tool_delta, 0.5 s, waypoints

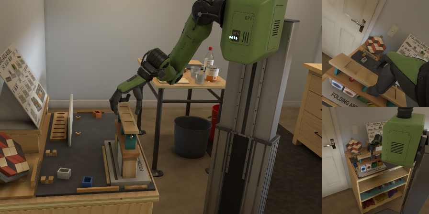R -89 467 1216, -2 100 -6, -97 -3 -25, 61, tips 15 8 125, 24 84 126, 6 85 125, -10 40 66. Base. Camera 701, 3 34 94, 100 -8 0

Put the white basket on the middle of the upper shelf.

R493532479481501482488t499505500i500492500m500492500r500500499 B500500500
